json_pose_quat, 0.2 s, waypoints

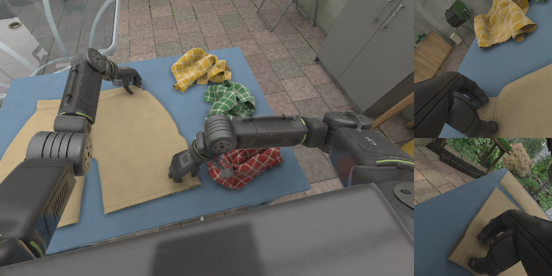R 294 11 804, 1 0 -100, -11 99 0, 29, tips 13 18 104, 17 60 106, 3 60 105, -10 58 102, -23 57 91. L 694 156 804, 0 0 -100, -76 65 0, 30, tips 12 -15 105, 17 -58 105, 3 -59 105, -10 -58 102, -23 -57 91. Base. Head -12 60. Camera 117 -14 1330, 49 -10 -87, -21 -98 0
{"right": {"position": [0.294, 0.011, 0.804], "rotation": [0.003, -0.057, 0.998, 0.002], "gripper": 0.029, "thumb": [0.013, 0.018, 0.104], "index": [0.017, 0.060, 0.106], "middle": [0.003, 0.060, 0.105], "ring": [-0.010, 0.058, 0.102], "little": [-0.023, 0.057, 0.091]}, "left": {"position": [0.694, 0.156, 0.804], "rotation": [0.000, 0.419, -0.908, 0.002], "gripper": 0.030, "thumb": [0.012, -0.015, 0.105], "index": [0.017, -0.058, 0.105], "middle": [0.003, -0.059, 0.105], "ring": [-0.010, -0.058, 0.102], "little": [-0.023, -0.057, 0.091]}, "base": [0.000, 0.000, 0.000], "head": [-0.208, 1.049]}

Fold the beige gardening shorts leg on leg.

{"right": {"position": [0.295, 0.013, 0.801], "rotation": [0.002, -0.057, 0.998, -0.002], "gripper": 0.019, "thumb": [0.012, 0.021, 0.104], "index": [0.017, 0.052, 0.105], "middle": [0.003, 0.055, 0.105], "ring": [-0.010, 0.053, 0.102], "little": [-0.023, 0.052, 0.091]}, "left": {"position": [0.692, 0.157, 0.801], "rotation": [-0.001, 0.418, -0.909, 0.003], "gripper": 0.020, "thumb": [0.012, -0.021, 0.105], "index": [0.017, -0.053, 0.105], "middle": [0.003, -0.054, 0.105], "ring": [-0.010, -0.053, 0.102], "little": [-0.023, -0.052, 0.091]}, "head": [-0.211, 1.047]}
